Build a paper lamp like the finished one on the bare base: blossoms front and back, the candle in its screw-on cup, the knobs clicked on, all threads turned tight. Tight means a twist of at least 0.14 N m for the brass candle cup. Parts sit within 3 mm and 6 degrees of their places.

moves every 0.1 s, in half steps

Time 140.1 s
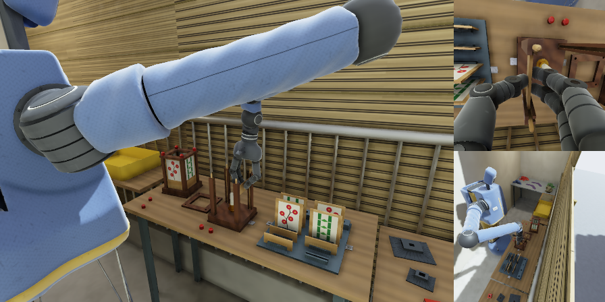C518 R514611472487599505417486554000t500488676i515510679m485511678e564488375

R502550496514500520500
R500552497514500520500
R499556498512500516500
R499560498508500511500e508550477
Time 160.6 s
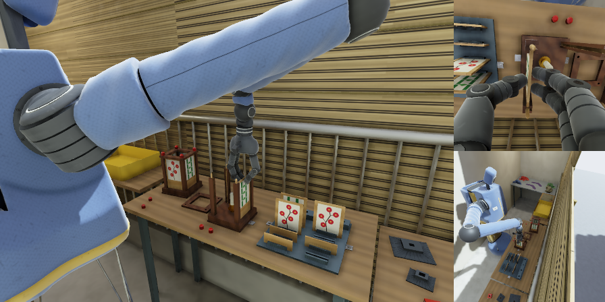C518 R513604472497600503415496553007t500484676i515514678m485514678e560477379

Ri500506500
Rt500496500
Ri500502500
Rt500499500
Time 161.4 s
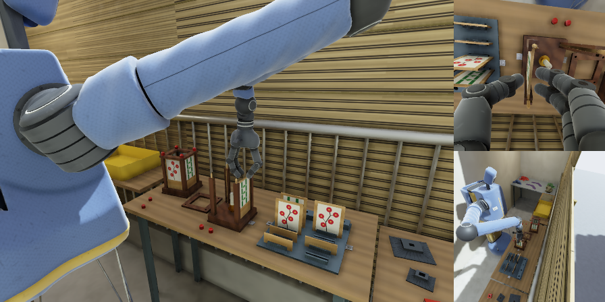C518 R515597471497600503413496550018t500479676i515519678m485520678e559474377

R534474469500472500500
R542490463500466497500e499492450
R546502461500464497500
R543512460499464498500
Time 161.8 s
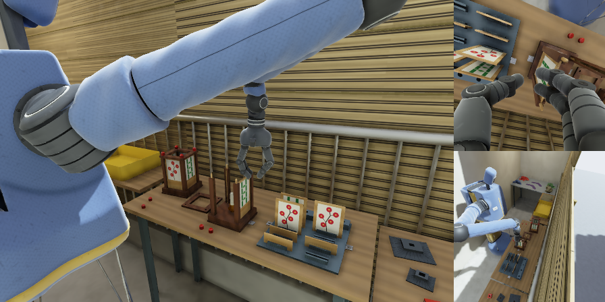C518 R524596463497600503404497526018t500479676i515519678m485520678e559473365

R546518461499464498500
R546520461500464497500e503512456
R543520460500466497500
R544520462500466497500
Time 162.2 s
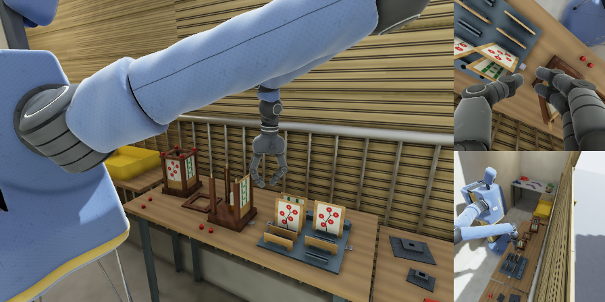C518 R535600454497600502400497500018t500479676i515519678m485520678e561476355

R546522461500464497500
R546522461500464497500
R543520460499464496500e499510464
R544520462499464496500e499510467
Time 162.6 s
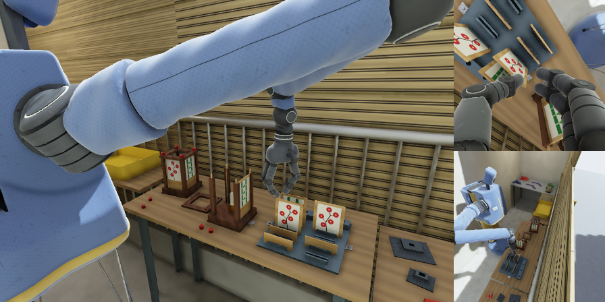C518 R545605446499600501404499472018t500479676i515519678m485520678e561480345

R544520462499464498500e501518463
R544522459499466498500e505536455
R544522459500464497500e505546452
R546526461500464497500
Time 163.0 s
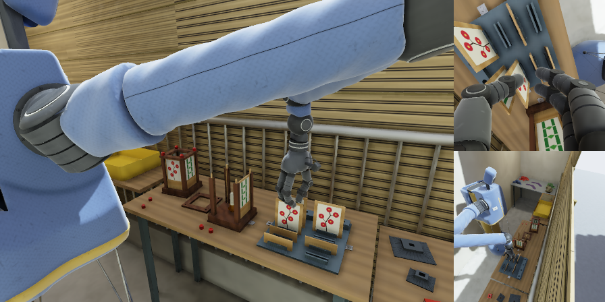C518 R556610437499600501415500448018t500479676i515519678m485520678e562487335

R546536461499464498500
R543554460499464498500
R544566462500466497500e505558469
R544572462500466497500e505562469
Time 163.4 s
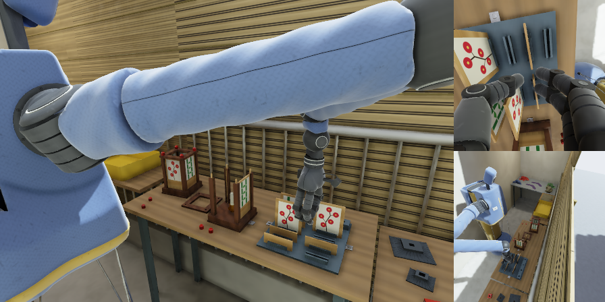C518 R566623429499600500432500427018t500479676i515519678m485520678e563495328

R541574461500468497500e504560475
R534572469500472497500e504558478
R523566477500480497500e504548488
R511552488500490497500e504540495
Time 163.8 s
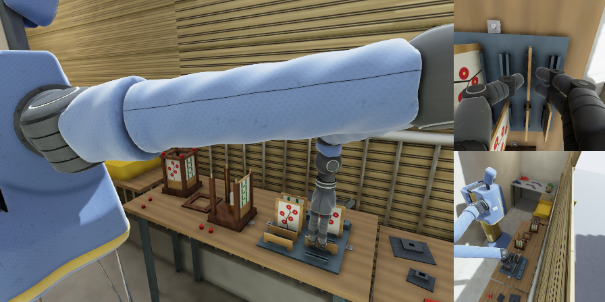C518 R573638423500600500446500416018t500479676i515519678m485520678e564507324

R502532496e503532498
R500514500
hold
R496498501
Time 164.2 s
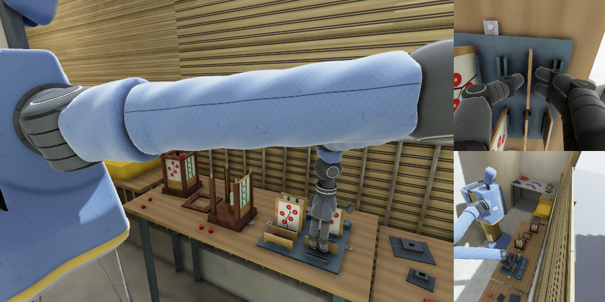C518 R574641423500600500447500415018t500479676i515519678m485520678e564511324

hold
hold
Rt500503500i500497500m500497500
Rt500505500i500495500m500495500
Rm500495500
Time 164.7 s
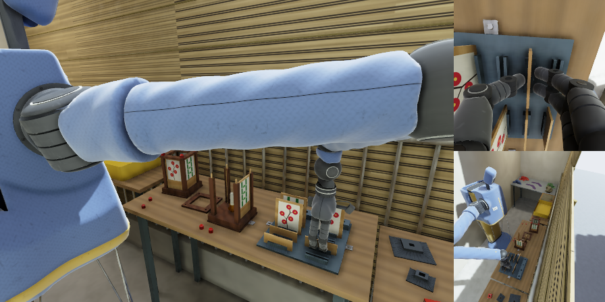C518 R573641423500600500446500416012t500482676i515517678m485517678e564511324

Rt500505500i500495500m500495500
Rt500504500i500495500m500495500
Rt500504500i500495500m500495500
Rt500504500i500495500m500495500
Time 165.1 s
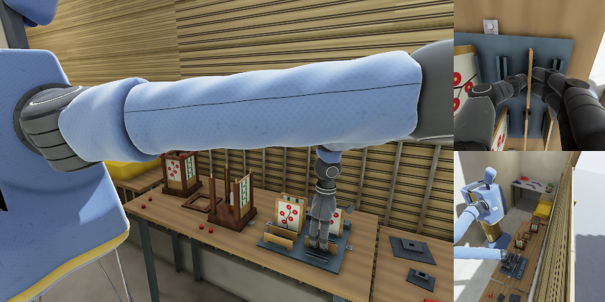C518 R573641423500600500446500416003t500486677i515512678m485512678e564511324

Rt500499500i500498500m500499500
Rt500505498i500497498m500496498
Rt500510495i500493496m500492496
R497496500t500515493i500490495m500489495
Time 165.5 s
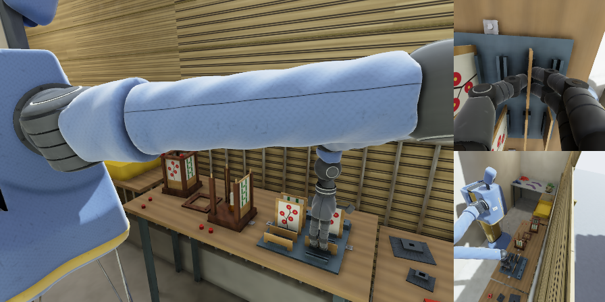C518 R573641423500600500446500416001t500487676i515510677m485510678e564511324

R497478500
R497456502
R486436508i500490496
R472424515
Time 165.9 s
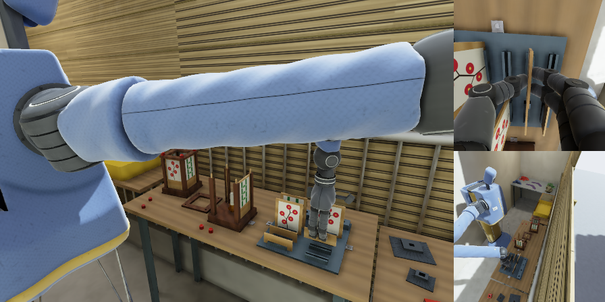C518 R571631424501600500446501416000t500488676i515510677m485510678e563509322

R451424527498500501500e499460516
R434426539
R425428543
R422430542497500502500
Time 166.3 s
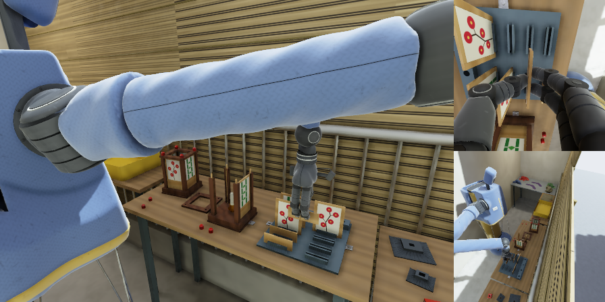C518 R558615431500600500446500416000t500488676i515510677m485510678e563501327

R422434542
R422436545e501456550
R422434545e498448556
R422434545497500502500e493428559
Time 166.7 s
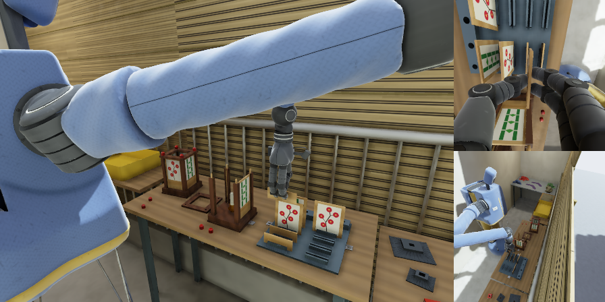C518 R541601441500600499446499416000t500488676i515510677m485510678e563491338

R422436545e483410563
R422436545e474404564
R417442546500500503500e476424566
R414452548e483450566
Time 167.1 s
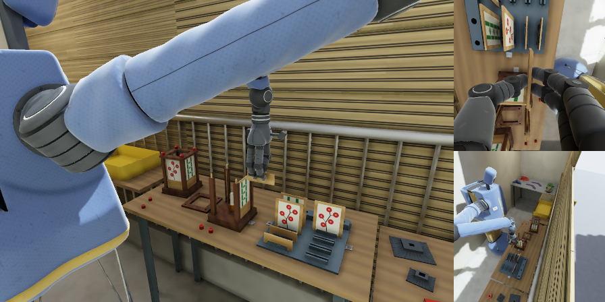C518 R524588450500600497446498416000t500488676i515510677m485510678e559472352

R409470552498500504500e489468579
R406486554e488476591
R403498556e488482594
R403502553500500503500e485488594
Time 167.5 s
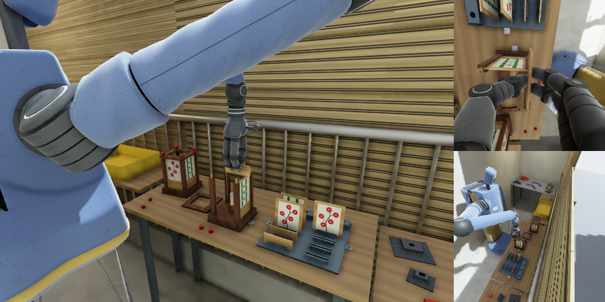C518 R504586462499600496446496416000t500488676i515510677m485510678e556465372

R419514545e488498584
R441526534
R467534519
R486534508
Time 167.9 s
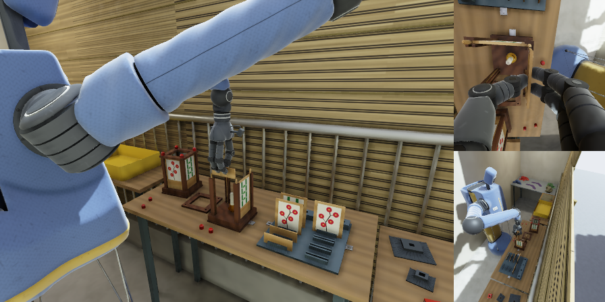C518 R494591468498600496446495416000t500488676i515510677m485510678e554466387

R496520501501502502500
hold
hold
R498500501500498500500
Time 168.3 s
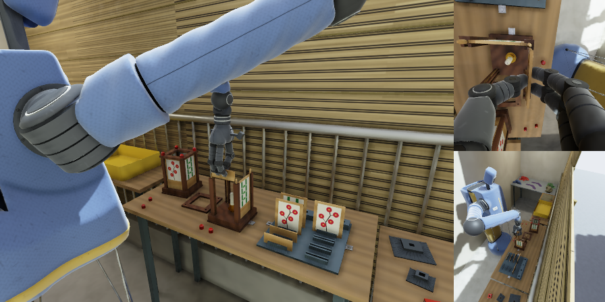C518 R494593468497600496446495416000t500488676i515510677m485510678e555468388

R500504500500496500500
R500506500
R498506501
R497506500
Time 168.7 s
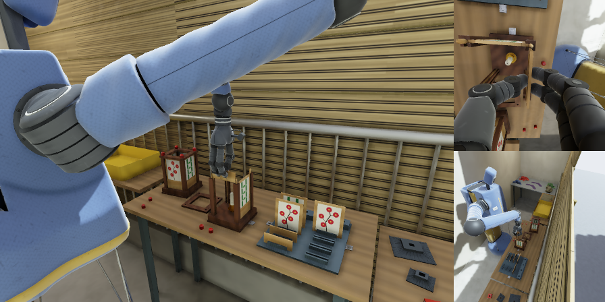C518 R494594468497600496447495415000t500488676i515510677m485510678e555469388

R497508500
R497508500
R497506500
hold
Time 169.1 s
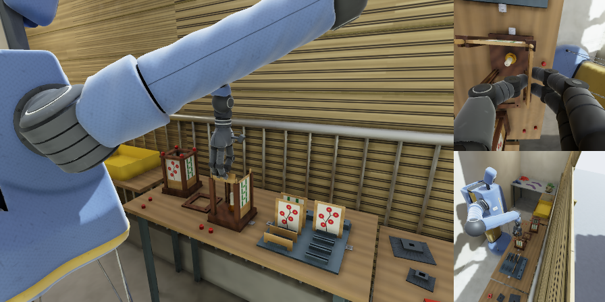C518 R494596468497600496447495415000t500488676i515510677m485510678e555470389

hold
R496500501
hold
R497504500
R497518500499500498500
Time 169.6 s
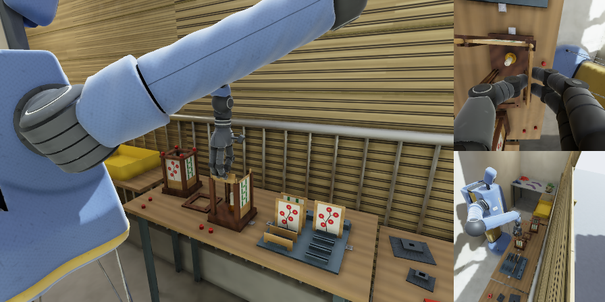C518 R494596468497600496447495415000t500488676i515510677m485510678e555470389

R497536500499500496500e500514524
R496546501505500494500e504520517
R494546499513500491500e509526506
R497544495516500488500e513526498
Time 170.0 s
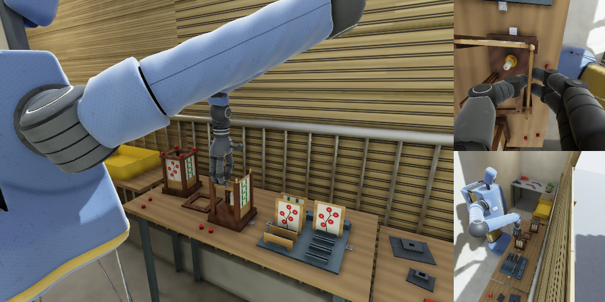C518 R494606468502600500447501415000t500488676i515510677m485510678e556475393

R495540496519500489500
R493538497521500488500
R495538496520500486500
R495538496520500486500
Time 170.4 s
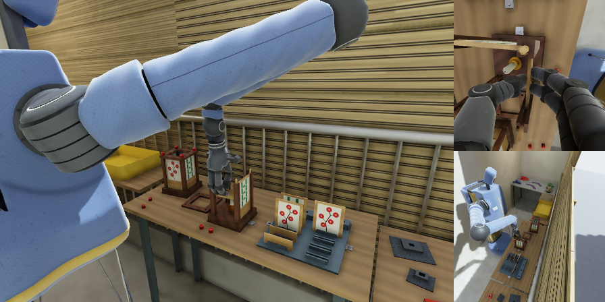C518 R494614467510599514448517416000t500488676i515510677m485510677e558481394

R495540496521500488500
R496548498518500490500e509542516
R496558498510500493500
R497562500505500497500
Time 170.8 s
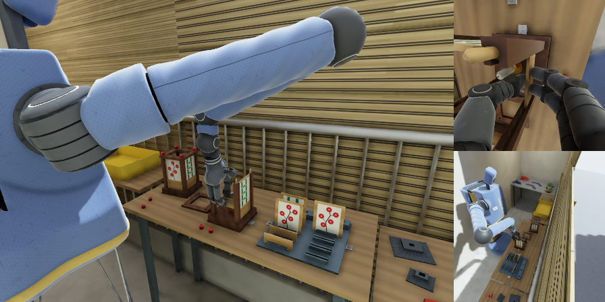C518 R493623467516596524449529419000t500487676i515510677m485510677e560490398

R497562500
R499550498
R498532501i500492497
R498514501
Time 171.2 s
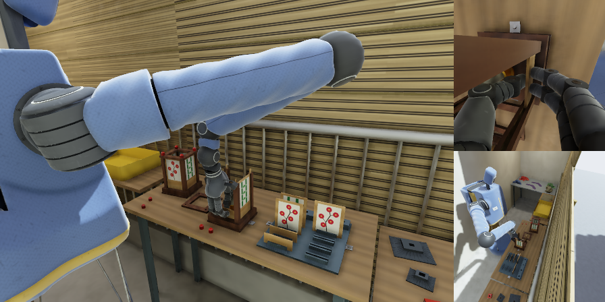C518 R493635467517595525450530419000t500487676i515510677m485510677e562500400

hold
R498502501
hold
Rt500511495i500494498m500493498
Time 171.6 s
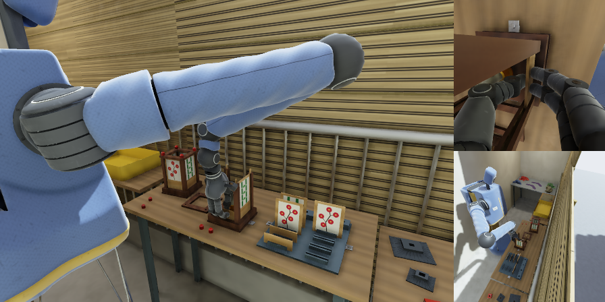C518 R493636467517595525450531419000t500487676i515510677m485510677e562501400

Rt500504498i500498499m500498499
Rt500499500i500501500m500501500
Rt500498500i500502500m500502500
Rt500497500i500503500m500503500
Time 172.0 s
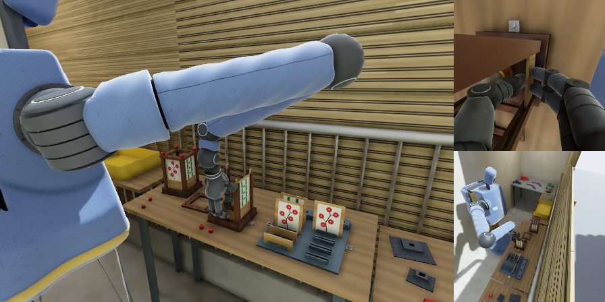C518 R493636467517595526450531419004t500485677i515512677m485512677e562501400

Rt500496500i500504500m500504500
Rt500494499i500507500m500507500
Rt500496500i500506501
hold
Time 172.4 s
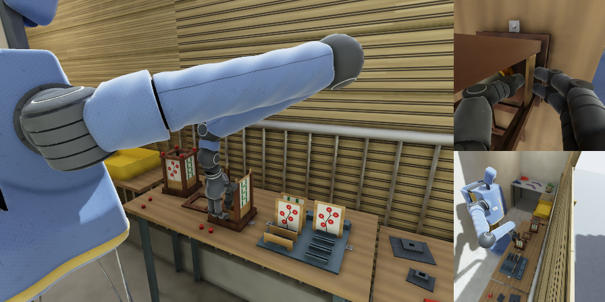C518 R493636467517595526450531419015t500479676i515517677m485517677e562501400

Rm500502501
R497494500
R497474500e495472496
R497450500
